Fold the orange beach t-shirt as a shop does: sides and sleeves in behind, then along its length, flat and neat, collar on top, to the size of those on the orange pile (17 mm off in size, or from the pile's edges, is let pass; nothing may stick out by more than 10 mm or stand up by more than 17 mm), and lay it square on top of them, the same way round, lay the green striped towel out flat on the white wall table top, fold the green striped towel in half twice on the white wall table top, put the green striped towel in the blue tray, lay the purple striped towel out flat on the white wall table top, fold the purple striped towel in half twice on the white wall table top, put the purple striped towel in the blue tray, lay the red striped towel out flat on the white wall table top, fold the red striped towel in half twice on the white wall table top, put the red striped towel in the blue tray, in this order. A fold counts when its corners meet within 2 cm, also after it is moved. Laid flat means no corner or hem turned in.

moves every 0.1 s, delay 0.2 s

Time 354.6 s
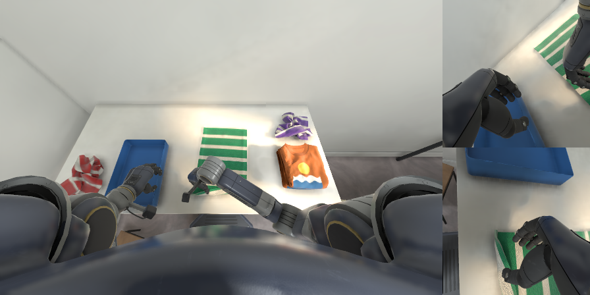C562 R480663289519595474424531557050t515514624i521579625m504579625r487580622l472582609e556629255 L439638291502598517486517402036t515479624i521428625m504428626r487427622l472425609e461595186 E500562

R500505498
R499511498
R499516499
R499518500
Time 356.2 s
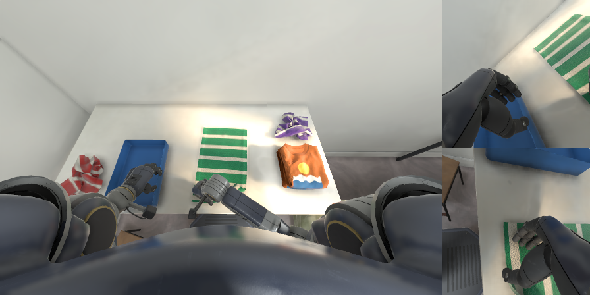C562 R484674278519595474424531557050t515514624i521579625m504579625r487580622l472582609e560629238 L439638291502598517486517403036t515479624i521428625m504428626r487427622l472425609e461595186 E500562

R521500497
R520500498
R518500498
R516500498
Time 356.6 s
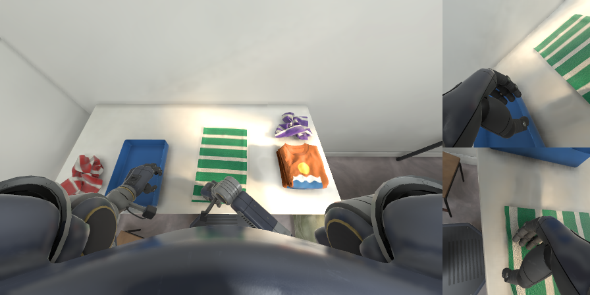C562 R494674277519595474424531557050t515514624i521579625m504579625r487580622l472582609e561626226 L439638291502598517486517403036t515479624i521428625m504428626r487427622l472425609e461595186 E500562

R513500499
R509500500
R504500500
hold
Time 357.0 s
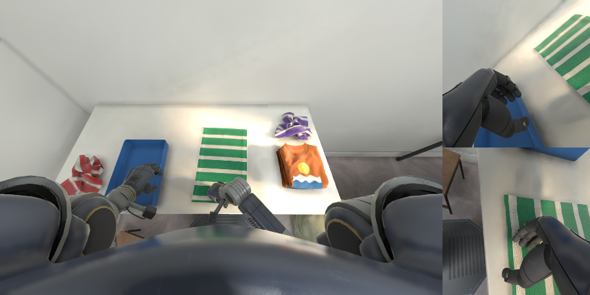C562 R500674276519595474424531557050t515514624i521579625m504579625r487580622l472582609e562623219 L439638291502598517486517403036t515479624i521428625m504428626r487427622l472425609e460595186 E500562

hold
R502494500501499501500t500506500i500495500m500495500r500495500l500495500
R503486500503498502500
R505480500504497503500i500495500m500495500r500495500l500496500
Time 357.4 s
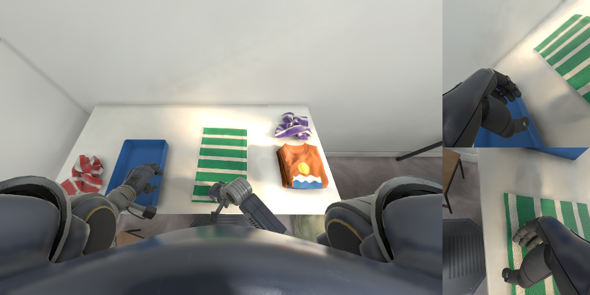C562 R501674276519595474423531556050t515515624i521579625m504579625r487579622l472582609e562623218 L439638291502598517486517403036t515479624i521428625m504428626r487427622l472425609e461595186 E500562

R508476501505496504500t500503500i500498500m500499500r500495500l500495500
R511473503506494505500t501515497i500493499m500496499r500495500l500494500
R515472505506492505500t500504499i500498500m500499500r500499500l500499500
R519473507506490505500t501513497i500492499m500495499r500502500
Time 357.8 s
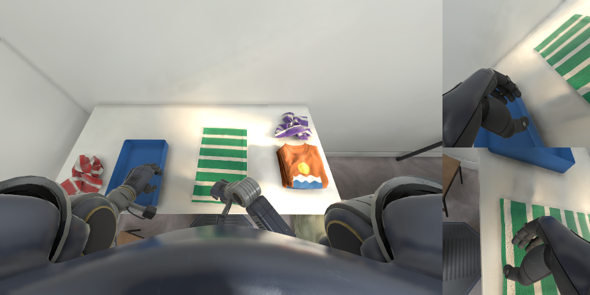C562 R503665277515597482419522554037t515521624i521573625m504574625r488572622l472575609e563621214 L439638291502598517486517403036t515479624i521428625m504428626r487427622l472425609e461595186 E500562

R522475510506489506500t499493502i500503501m500500501r500502500
R523479512506489506500t499492502
R523483512505489505500
R520487510503491503500i500501500m500501500
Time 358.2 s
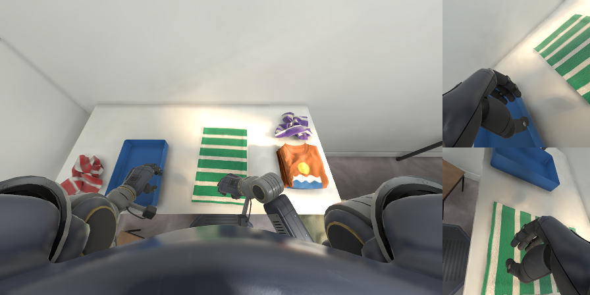C562 R511653281508599493410510543028t515527624i521570625m504571625r487573622l472575609e564618210 L439638291502598517486517403036t515479624i521428625m504428626r487427622l472425609e460595186 E500562

R515491508502493502500
R508496504
R502499501501499501500
L500500499
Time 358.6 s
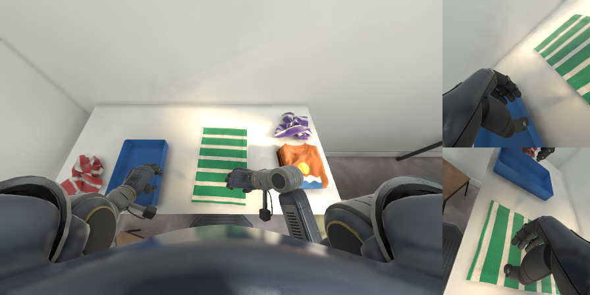C562 R519648285503600499405504531036t515521625i521572626m504572625r487573622l472575609e562619211 L439638291502598517486517403036t515479624i521428625m504428626r487427622l472425609e460595186 E500562

hold
B500499500
B500491500
B500476499
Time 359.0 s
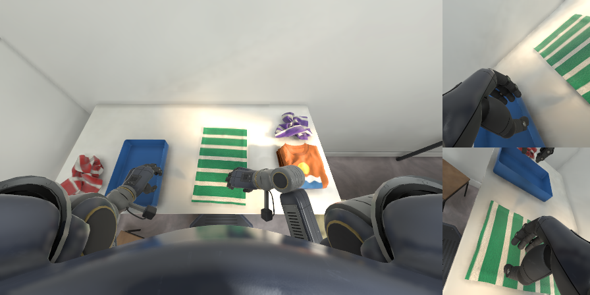C562 R519648285503600500405503531036t515521625i521572626m504572625r487573622l472575609e562619211 L439638291502598517486517403036t515479624i521428625m504428626r487427622l472425609e461595186 E500562

B500462498
B499455498
B499457499
B500468499
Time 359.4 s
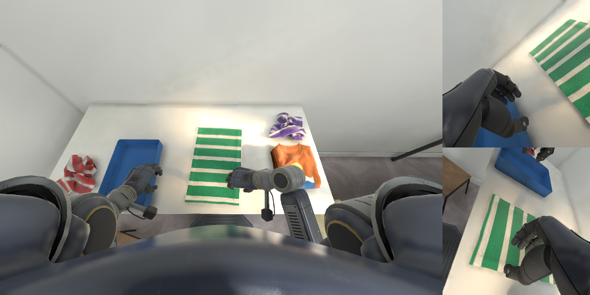C562 R520648285503600499405503531036t515521625i521572626m504572625r487573622l472575609e561619211 L440638291503598517486517403036t515479624i521428625m504428626r487427622l472425609e460595186 E500562

R495500500500500499500 B500485499
hold
R491499500
hold
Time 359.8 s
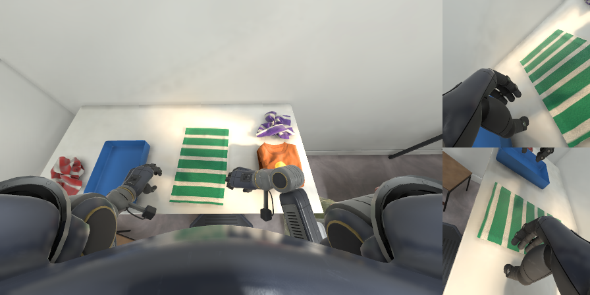C562 R517648285502600499405502531036t515521625i521572626m504572625r487573622l472575609e558619211 L437638291502599517486517402036t515479624i521428625m504428626r487427622l472425609e457595186 E500562

hold
hold
hold
hold
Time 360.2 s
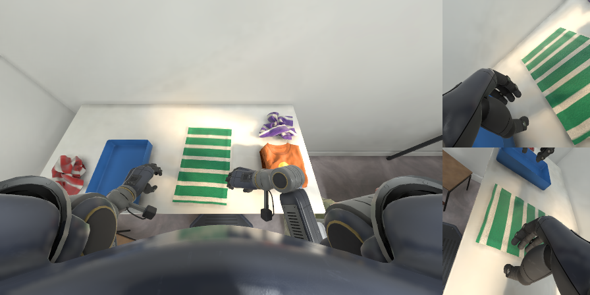C562 R519648285503600499405503531036t515521625i521572626m504572625r487573622l472575609e563619211 L439638291503598517486517403036t515479624i521428625m504428626r487427622l472425609e461595186 E500562

hold
hold
hold
R501503500e500503500 L501503500e500503500
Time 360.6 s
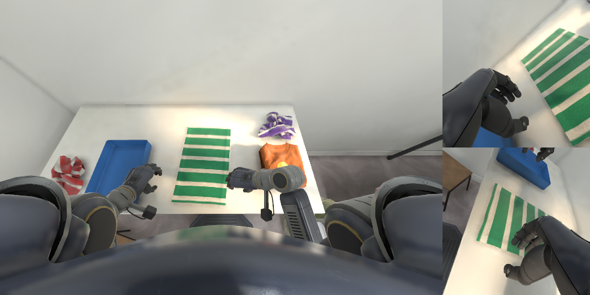C562 R519648285503600499405503531036t515521625i521572626m504572625r487573622l472575609e562619211 L439638291502598517486517403036t515479624i521428625m504428626r487427622l472425609e461595186 E500562

R501510500e500510500 L501510500e500510500
R500518500e500517499 L500518500e500517500
R500524500e500519498 L500524500e500520500
R500525500e501519498 L500525500e500520500
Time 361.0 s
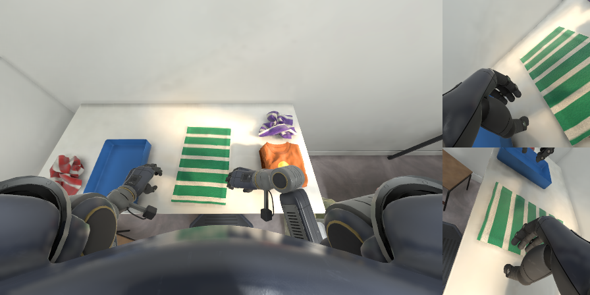C562 R519649285503600499405503531036t515521625i521572626m504572625r487573622l472575609e562618211 L439639291502598517486517403036t515479624i521428625m504428626r487427622l472425609e460594186 E500562

R500521500e500520499 L500521500e500520500
R500520500e500520500 L500520500e500520500
R500519500e500520500 L500519500e500520500
R500519500e500520500 L500519500e501520500
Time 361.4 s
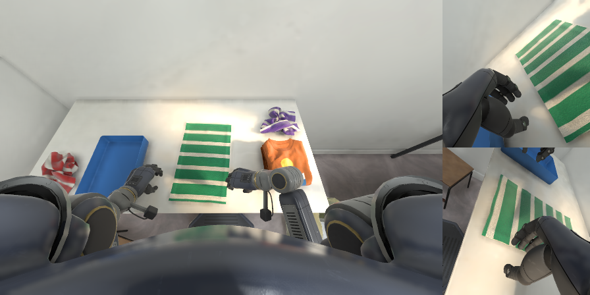C562 R519650285503600499405503531036t515521625i521572626m504572625r487573622l472575609e562617210 L439640291502598517486517403036t515479624i521428625m504428626r487427622l472425609e461594186 E500562

R500515500e500521501 L500515500e500520500
R500509500e500518503 L500509500e500516500
hold
hold
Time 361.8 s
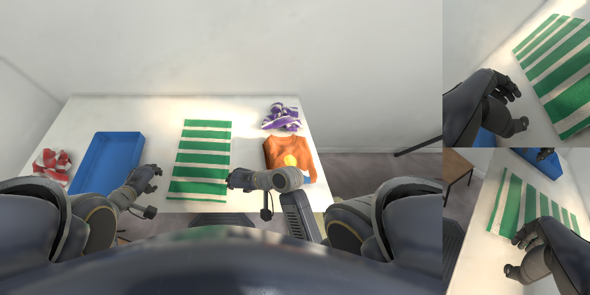C562 R519649285503600499405503531036t515521625i521572626m504572625r487573622l472575609e562618210 L439639291502598517486517403036t515479624i521428625m504428626r487427622l472425609e461594186 E500562

hold
hold
L501500501
R499499500 L504498507500503500500
R498499500500499500500 L508495514500506500500
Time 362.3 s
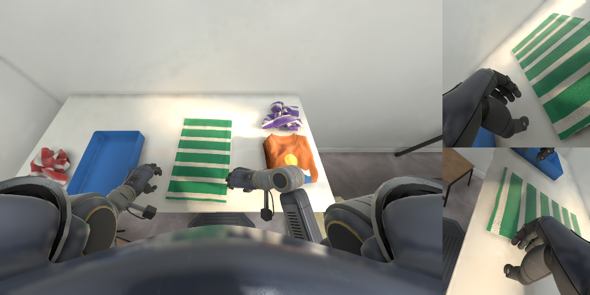C562 R519648285503600499405503531036t515521625i521572626m504572625r487573622l472575609e562619211 L439638291502598517486517403036t515479624i521428625m504428626r487427622l472425609e461595186 E500562

R497498501500498501500 L513493523499510500500
R496498501500498501500 L517492530499513500500
R495497502500498501500 L520492536499515500500
R494497501500497501500 L523492538499516501500
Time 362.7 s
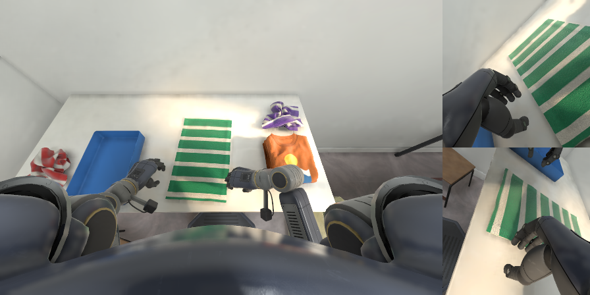C562 R518648286503600499405503530036t515521625i521572626m504572625r487573622l472575609e562620212 L442636297504599517478517404036t515479624i521428625m504428626r487427622l472425609e455604193 E500562

R494498501500497501500 L524493537499517501500
R494498501501497501500 L525494536499517500500
R495498501501497501500 L525496534499517500500
R495498501500498502500 L526498532499518501500
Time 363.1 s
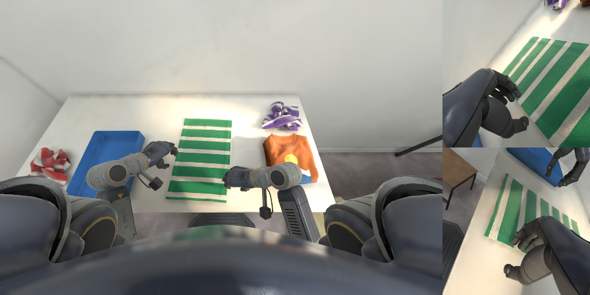C562 R516647286501600499404501526036t515521625i521572626m504572625r487573622l472575609e562621214 L452633312506599513455515412036t515479624i521428625m504428626r487427622l472425609e447623218 E500562

R494498501500498502500 L526499530499518501500
R494498501500498501500 L526500528499517501500
R494498500500497501500 L527501527499517502500
R494498500501497502500 L527501526499517502500
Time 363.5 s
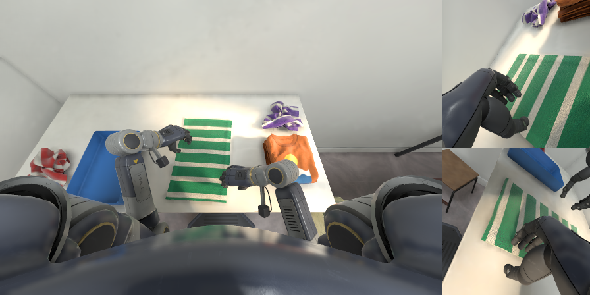C562 R513646287499600500403499523036t515521625i521572626m504572625r487573622l472575609e562622217 L463633327508599509433512427036t515479624i521428625m504428626r487427622l472425609e450630245 E500562

R494498500501498502500 L527501526499517502500
R495499500500498501500 L528502525499517502500
R494499501500497501500 L529503525499517502500
R494499501500497502500 L530504526500517502500
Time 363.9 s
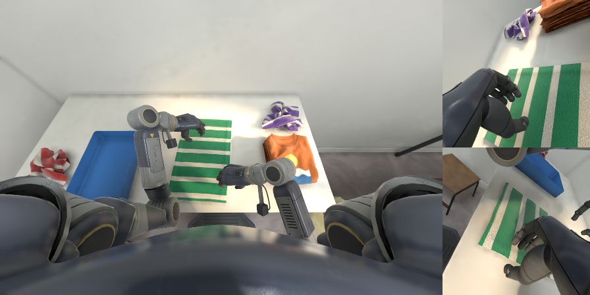C562 R510645287497600501402497519036t515521625i521572626m504572625r487573622l472575609e562623219 L475633339507600504416508446036t515479624i521428625m504428626r487427622l472425609e455628263 E500562

R494499501501497502500 L530505525500517503500
R494500501501497502500 L531507525500517503500e500484534
R493500500500497502500 L533510525500517503500e492482535
R492500501500497502500 L532513525500517503500e495479535
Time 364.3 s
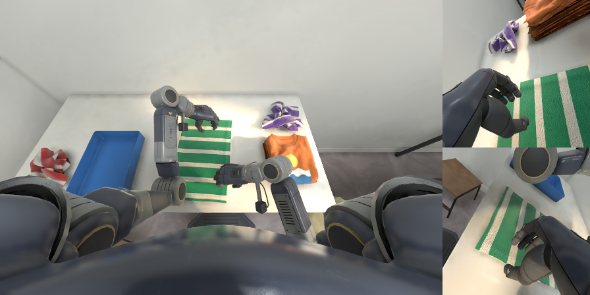C562 R507645288495600501401495514036t515521625i521572626m504572625r487573622l472575609e561624221 L488635350504600501405504470036t515479624i521428625m504428626r487427622l472425609e459622279 E500562

R493500501500497502500 L530514523500515503500
R494500500500498501500 L528514519500513503500
R496499500500498501500 L523511514501511502500
R497499500 L516507510501507501500
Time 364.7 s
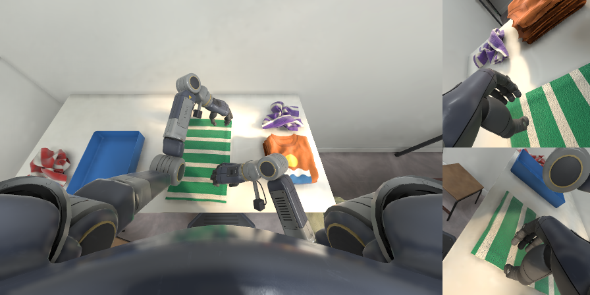C562 R504645288492600500401492510036t515521625i521572626m504572625r487573622l472575609e561625224 L502641361498600499400498496036t515479624i521428625m504428626r487427622l472425609e459613294 E500562

L508504505501503500500
L502501500501501500500
hold
L499499499500500500500
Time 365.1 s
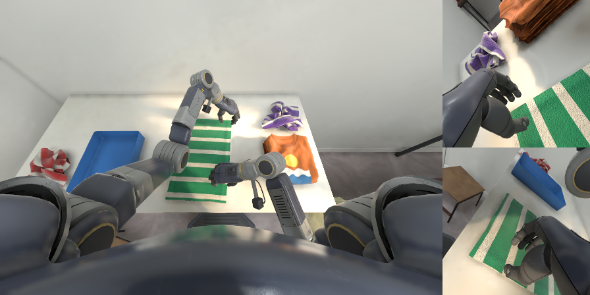C562 R503645289491600500401491508036t515521625i521572626m504572625r487573622l472575609e560626225 L509645366496600500400496507036t515479624i521428625m504428626r487427622l472425609e462606301 E500562

hold
hold
hold
hold
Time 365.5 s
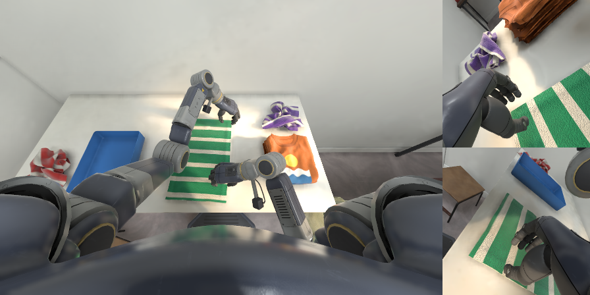C562 R503645289491600500401491508036t515521625i521572626m504572625r487573622l472575609e561626225 L509645366495600500400495508036t515479624i521428625m504428626r487427622l472425609e462606301 E500562

R499500499
L500499498
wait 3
R499502498 L499502499
R499506498 L500506499
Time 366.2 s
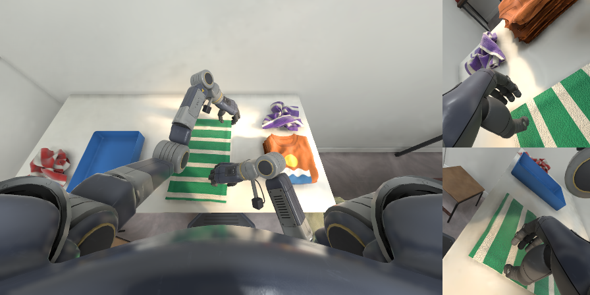C562 R503645289491600500401491508036t515521625i521572626m504572625r487573622l472575609e561626225 L509645366495600500400495508036t515479624i521428625m504428626r487427622l472425609e462606301 E500562

R500510499 L500510499
R500512500 L501512499
R500514499 L501514499
R499516499 L501515499
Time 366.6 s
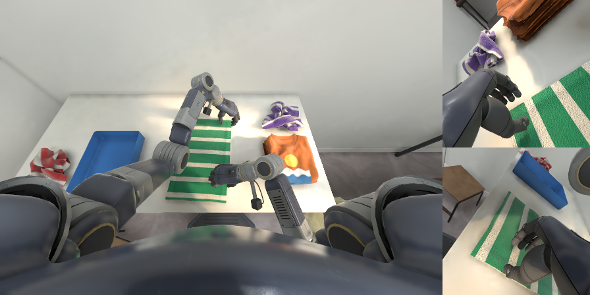C562 R503648289491600500401491508036t515521625i521572626m504572625r487573622l472575609e561625224 L509648366495600500400495508036t515479624i521428625m504428626r487427622l472425609e462607300 E500562

R499516499 L501515498
R500514499 L501514499
R500510499 L500511499
R500507499 L500507499
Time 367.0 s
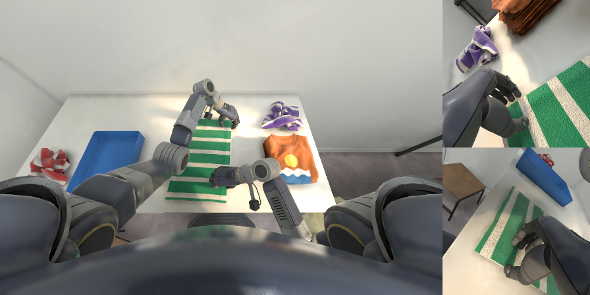C562 R502655288491600500401491508036t515521625i521572626m504572625r487573622l472575609e562624222 L510655366495600500400495508036t515479624i521428625m504428626r487427622l472425609e462607300 E500562

R499506499
R499506499
Lm500499500
R500506499 L499504499
